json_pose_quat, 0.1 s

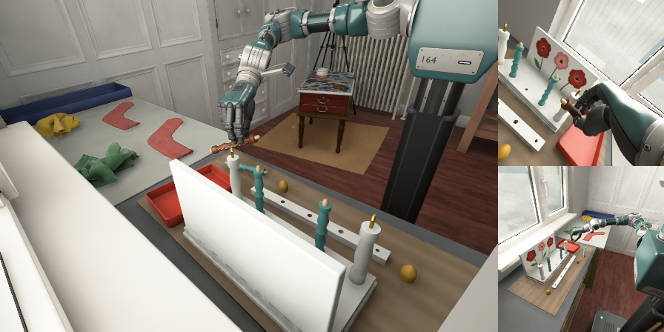R 549 -291 185, 31 18 -93, 90 26 35, 11, tips 14 32 124, 23 59 125, 5 56 125, -10 42 56, -22 42 51. Base. Camera 952 134 484, -59 -59 -55, -68 73 -5
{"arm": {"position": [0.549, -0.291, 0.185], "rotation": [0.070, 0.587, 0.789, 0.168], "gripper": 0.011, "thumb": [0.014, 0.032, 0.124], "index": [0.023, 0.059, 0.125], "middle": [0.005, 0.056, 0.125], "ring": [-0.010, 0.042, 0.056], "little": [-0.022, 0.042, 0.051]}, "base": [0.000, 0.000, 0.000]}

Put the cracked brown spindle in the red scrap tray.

{"arm": {"position": [0.560, -0.308, 0.170], "rotation": [0.079, 0.535, 0.833, 0.115], "gripper": 0.000, "thumb": [0.018, 0.057, 0.114], "index": [0.021, 0.046, 0.120], "middle": [0.005, 0.044, 0.119], "ring": [-0.011, 0.042, 0.056], "little": [-0.021, 0.041, 0.051]}}
